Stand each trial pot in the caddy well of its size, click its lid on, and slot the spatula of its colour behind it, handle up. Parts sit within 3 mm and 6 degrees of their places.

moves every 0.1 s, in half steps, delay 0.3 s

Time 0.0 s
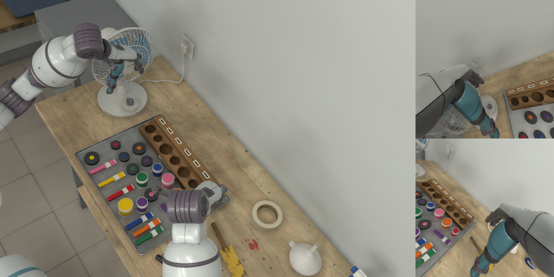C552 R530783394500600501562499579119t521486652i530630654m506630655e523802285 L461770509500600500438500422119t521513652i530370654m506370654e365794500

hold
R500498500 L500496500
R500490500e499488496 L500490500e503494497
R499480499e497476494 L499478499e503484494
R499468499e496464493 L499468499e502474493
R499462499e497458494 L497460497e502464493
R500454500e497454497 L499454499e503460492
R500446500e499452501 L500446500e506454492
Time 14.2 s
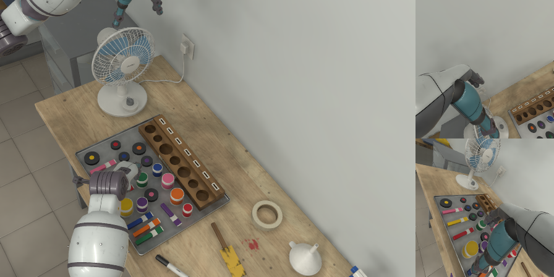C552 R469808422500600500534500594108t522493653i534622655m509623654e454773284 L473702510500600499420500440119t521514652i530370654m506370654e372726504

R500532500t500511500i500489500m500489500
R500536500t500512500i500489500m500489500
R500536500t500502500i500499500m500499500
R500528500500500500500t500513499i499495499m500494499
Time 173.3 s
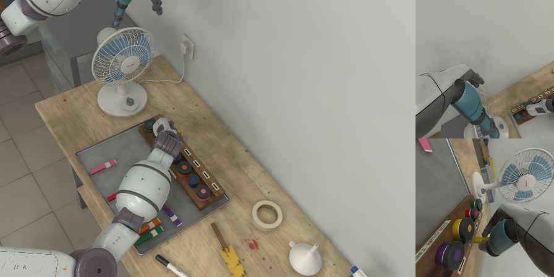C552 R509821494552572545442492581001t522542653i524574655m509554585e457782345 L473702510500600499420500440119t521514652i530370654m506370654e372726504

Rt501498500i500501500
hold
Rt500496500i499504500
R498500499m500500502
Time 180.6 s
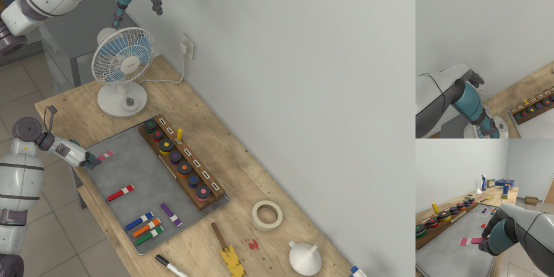C552 R438821460544585530574484435002t521541654i524573656m508555583e384831359 L473702510500600499420500440119t521514652i530370654m506370654e372726504

R591466490467436515500m500500499e626456458
R599476488473434514500t502510497i502491497m500500498e620454444
R602486487478430513500t502510497i502489497m500500497e589462442
R603494488482428510500t502511497m500501497e571468438
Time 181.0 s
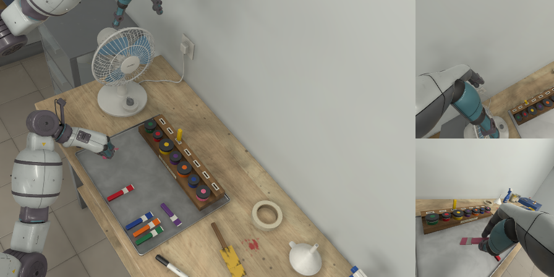C552 R451809458525595517595479476002t522541654i524573656m508555584e403824358 L473702510500600499420500440119t521514652i530370654m506370654e372726504

R603494488487428506500m500501497
R605494485492428502500
R606496483497426498500
R605498482500426496500
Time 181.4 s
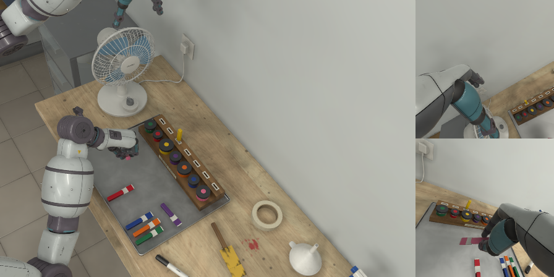C552 R470805456511599507596487526002t522542654i524573656m508555581e423816348 L473702510500600500420500440119t521514652i530370654m506370654e372726504

R602496482503428490500
R600496481508430484500
R598496482509430477500
R596498481508434472500
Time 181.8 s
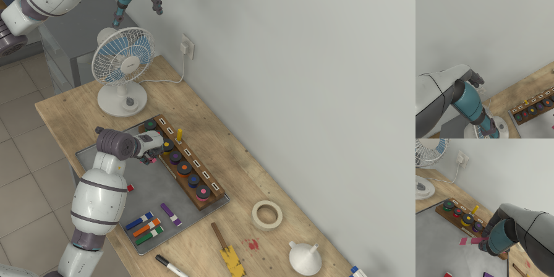C552 R491804453510599506570489570002t522542654i524573656m509556579e438806333 L473702510500600500420500440119t521514652i530370654m506370654e371726504

R595498483508436467500
R590502482506438464500
R589502481506440459500
R588502483504444455500
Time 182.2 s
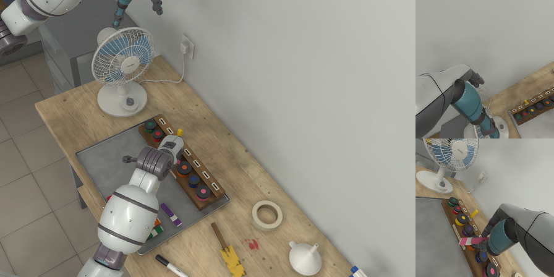C552 R510802450520597515527480594002t522542654i524573656m509556579e449795321 L473702510500600500420500440119t521514652i530370654m506370654e371726504

R586506482501446452500
R579512485497450451500
R569524486496456453500
R550530491496468460500t503511497i501490497m500500499
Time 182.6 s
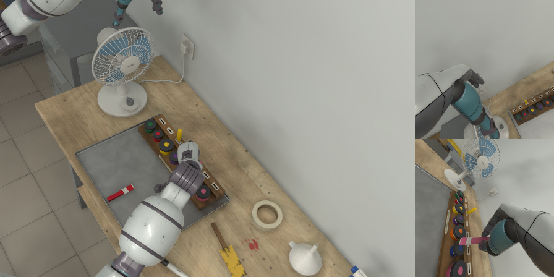C552 R529802447537588530480476595002t522542654i524573656m509556579e455786317 L473702510500600500420500440119t521514652i530370654m506370654e372726504

R529534494497480475500
R514526497498492487500
R505514499t501509498i501492498m500500501
R501506498t500507498i501493498m500499503
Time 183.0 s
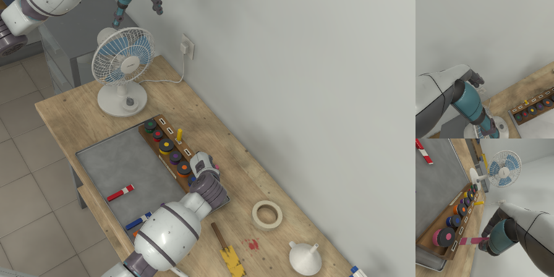C552 R543805445552574542447490584002t522542654i524573656m509556579e457783320 L473702510500600500420500440119t521514652i530370654m506370654e372726504

Rm500499504
Rm500499504
R500502500m500500503
hold
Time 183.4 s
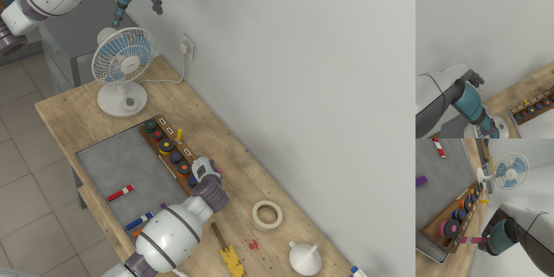C552 R545808445554571544443493582002t523542654i524573656m509556580e457784321 L473702510500600500420500440119t521514652i530370654m506370654e372726504

R500502500
R500508500502500501500
R499516502503502502500
R499516502
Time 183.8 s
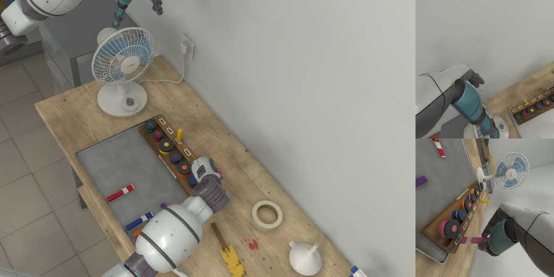C552 R545809445555572544443493582002t523541654i524573656m509555584e457784321 L473702510500600499420500440119t521514652i530370654m506370654e372726504

R500512500
R502508501
R500508500
hold
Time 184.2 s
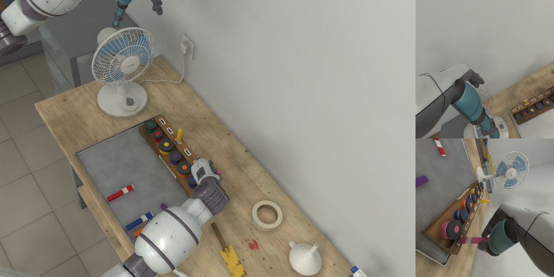C552 R545811445554571544444492582002t523541654i524573656m509555584e456785321 L473702510500600499420500440119t521514652i530370654m506370654e372726504

hold
R500500500
hold
hold
R500526500
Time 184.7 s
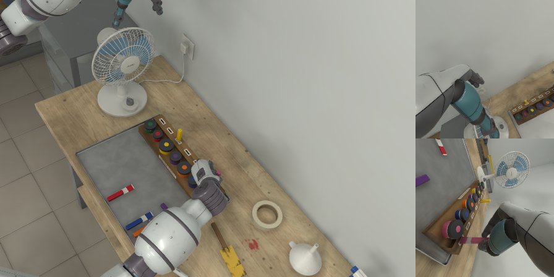C552 R545812445554571544444492582002t523541654i524573656m509555584e456786322 L473702510500600499420500440119t521514652i530370654m506370654e372726504

R499550502
R499552502
R502526501
hold
hold
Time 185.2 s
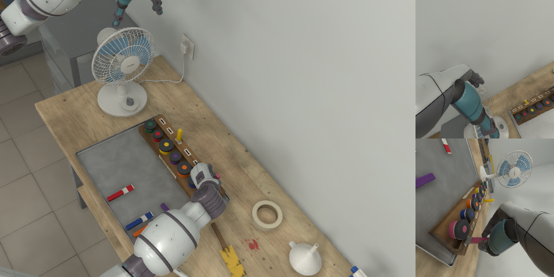C552 R545819445554572544444491582002t523541654i524573656m509555584e455787322 L473702510500600499420500440119t521514652i530370654m506370654e372726504

hold
hold
hold
hold
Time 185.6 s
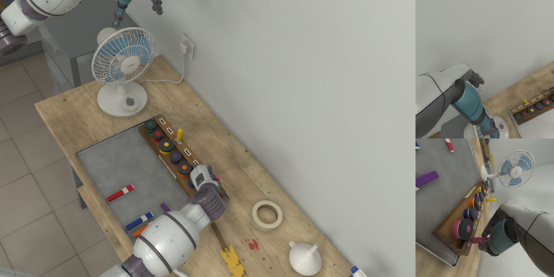C552 R545821445554571544444491582002t523542654i524573656m509555584e454788323 L473702510500600499420500440119t521514652i530370654m506370654e372726504

R500502500t501505499i501495499m500500501
Rt500502500i500498500
Rt500499500i500501500m500500499
Rm500500499
Rt500499500
Rt501499500i500501500
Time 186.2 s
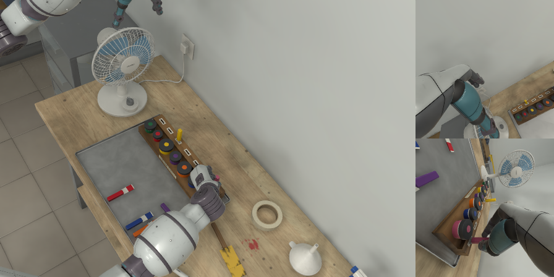C552 R545821445554571544444491582003t522541654i524574657m509555585e454789323 L473702510500600499420500440119t521514652i530370654m506370654e372726504

R500498500t501497500i500503500
Rt500493500i499508499m500500502
Rt499496499i499505499m500498504
Rt499499499i500502499m500499506
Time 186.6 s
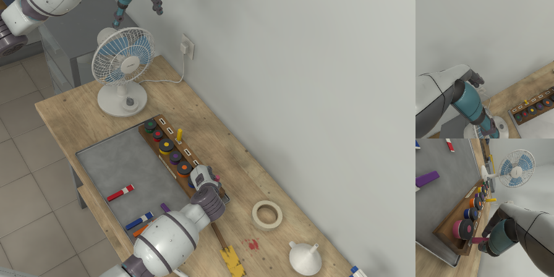C552 R545821445554571544444492582005t522539654i524575656m509555584e454789323 L473702510500600499420500440119t521514652i530370654m506370654e372726504

Rt499502499m500500506
Rm500500503
R498498499i500499500m500500503
R489480491m500500502
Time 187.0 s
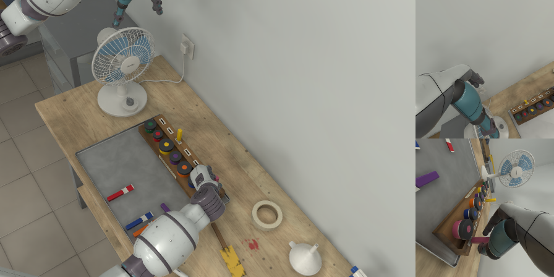C552 R545821445554571544444492582011t522536653i523580655m509554589e454789323 L473702510500600499420500440119t521514652i530370654m506370654e372726504

R477464484499502502500
R459456480495518511500e485518467
R443460479489538522500e464544485
R428474480484556526500e445568506
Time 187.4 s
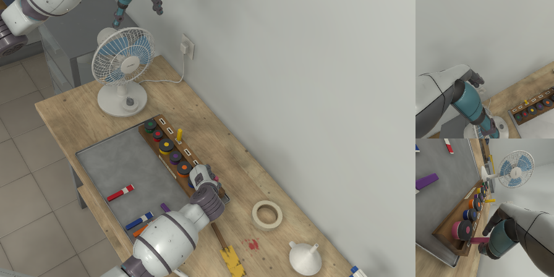C552 R544818444554572544444492583009t521537653i524579655m509554592e454789322 L473702510500600499420500440119t521514652i530370654m506370654e372726504

R424484482484566523500e444566515
R421498484485572517500e447558514
R420504482485574510500e451552519
R419512483484574500500e445554532
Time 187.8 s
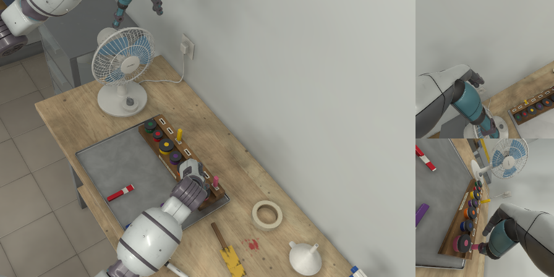C552 R532812438553582523470492595009t521537653i524579655m509554593e448796318 L473702510500600499420500440119t521514652i530370654m506370654e372726504

R419520483484574492500
R422534485487574483500
R430548488487572476500
R444566492488568469500
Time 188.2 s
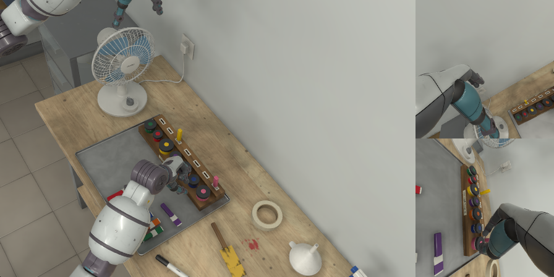C552 R517814433551585488520501598009t521537653i524579655m509554593e437807321 L473702510500600499420500440119t521514652i530370654m506370654e372726504

R460572497489562465500
R474568501491546469500
R486556503493528477500
R496536502494512487500
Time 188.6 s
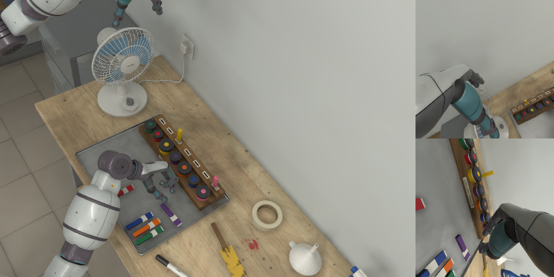C552 R504823429550575458564500577009t521537653i523579655m509554593e423818331 L473702510500600499420500440119t521514652i530370654m506370654e372726504

R497522501496504495500
R498510499
R498504499500500500500
R500502500
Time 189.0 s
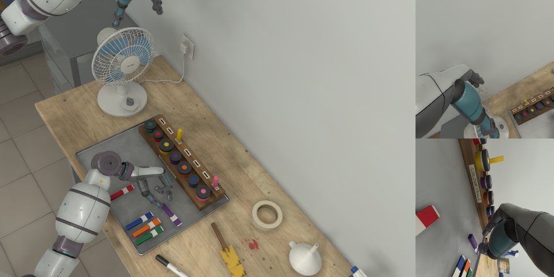C552 R502833428551567446577494564009t521537653i524579655m509554593e415823337 L473702510500600500420500440119t521514652i530370654m506370654e372726504

hold
hold
R500518500
R501534498
R499542497
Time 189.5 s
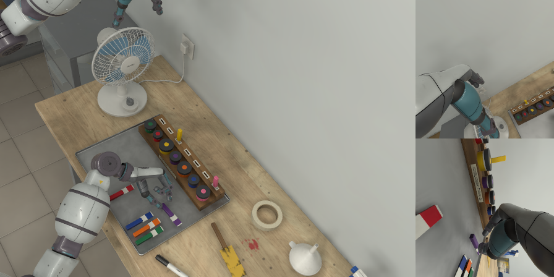C552 R502833428551567445577494564009t521537653i524579655m509554593e415823337 L473702510500600499420500440119t521514652i530370654m506370654e372726504

R500532500
R499518502
hold
hold
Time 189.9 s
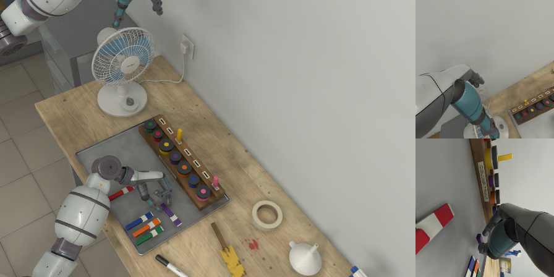C552 R502839428551566445577494564009t521537653i524579655m509554593e413824336 L473702510500600499420500440119t521514652i530370654m506370654e372726504

Ri500497500
Rt501504501i500494500
hold
Rt501504500i501494500
Rt501507500i501493500
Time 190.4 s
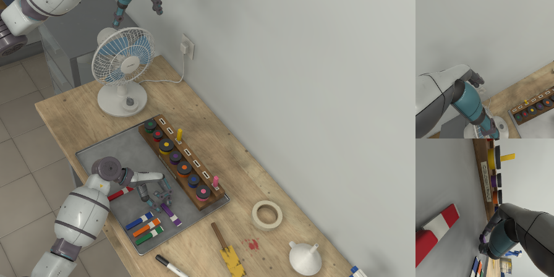C552 R501841428551566445577494564008t520537653i523579655m509554593e412824336 L473702510500600499420500440119t521514652i530370654m506370654e372726504

R503502499t501507499i501495499
Rt501505499i501495498
Rt502509497i502491497m500500497
R501500498t502512496i502487496m500499496
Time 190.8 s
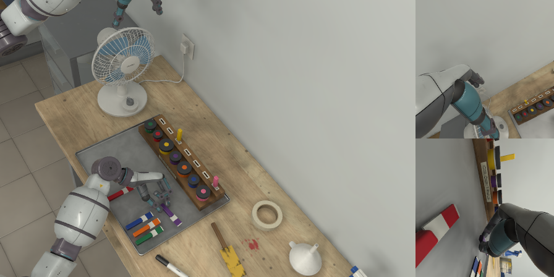C552 R501841428551566445577494564003t520540654i524573656m509554593e412824336 L473702510500600499420500440119t521514652i530370654m506370654e371726504

R501484498i502487496e510496499
R501466498503502499500i502486496m500500496e513494501
R502440501515510495500i502488496m500500496
R502424504530518490500t501507498i501491497m500500496
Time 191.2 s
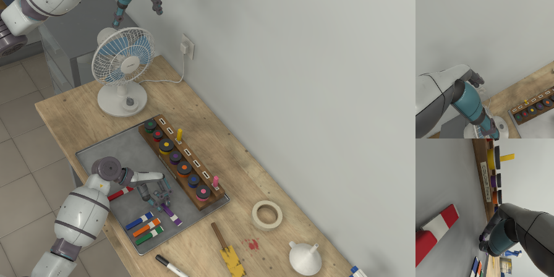C552 R502841428551566446577494564001t521542653i524573656m509554590e412824336 L473702510500600499420500440119t521514652i530370654m506370654e372726504

R503412511543528487500t501506499i501493498m500500496
R507410516552536485500t501508499i501492498m500500496e499496537
R510414530556540485500t501509498e520482545
R516420540556542485500t502510497i502490497m500501497e537470546
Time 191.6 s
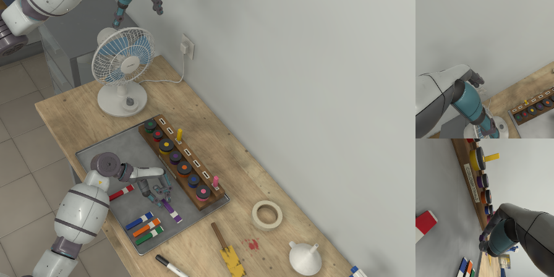C552 R502831428550570449580485558001t520541653i524572655m509554586e413824337 L473702510500600500420500440119t521514652i530370654m506370654e372726504

R519434554556542485500t502511497i502489496e523474570
R521446562555542487500t502512497i502487496m500501498e500480589
R522460572557540488500m500501498
R523468575558540489500
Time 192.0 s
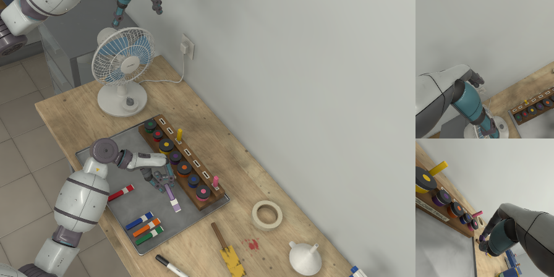C552 R504814434546582466588460525001t520541654i524572656m509554582e416821346 L473702510500600500420500440119t521514652i530370654m506370654e371726504

R523478577557540490500
R523488575558538493500e494466587
R525492574560538494500e525456562
R526494572561538495500e534452551
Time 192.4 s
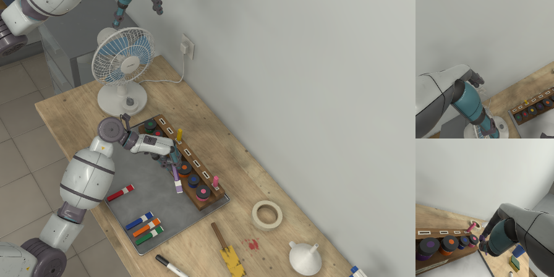C552 R508805448546588487586452481002t520541654i524572656m509555579e414817365 L473702510500600500420500440119t521514652i530370654m506370654e372726504

R525496571562536498500e534450549
R523498570561534500500e535450542
R520508564557532502500e532454531
R517522553551526505500e526464523
